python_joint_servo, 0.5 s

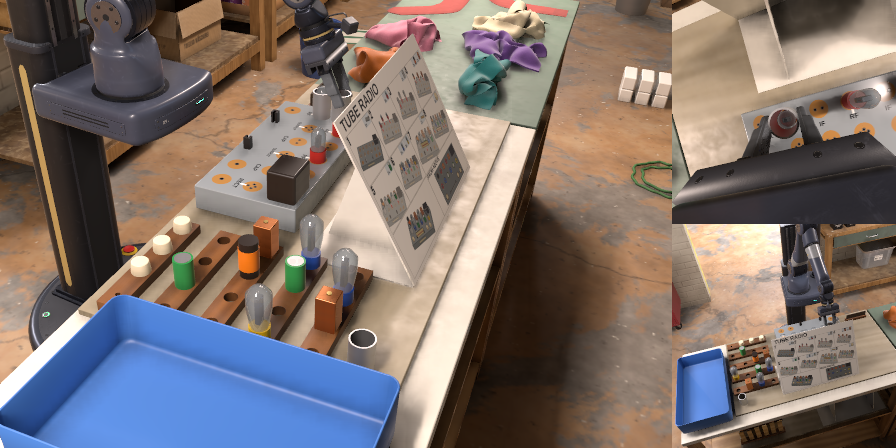R joints -12 29 102 -5 24 11, 525 94 149, 40 5 -91, 11 -99 -1, 38. Torso joints 513. Base. Camera 1097 -1101 750, -36 74 -57, 89 46 4
arm.servo_j([-0.217, 0.514, 1.787, -0.093, 0.427, 0.187])
arm.gripper.move(0.038)
torso.move(0.513)
base.move(0.000, 0.000, 0.000)

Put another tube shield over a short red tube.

arm.servo_j([-0.218, 0.544, 1.797, -0.102, 0.386, 0.197])
arm.gripper.move(0.000)
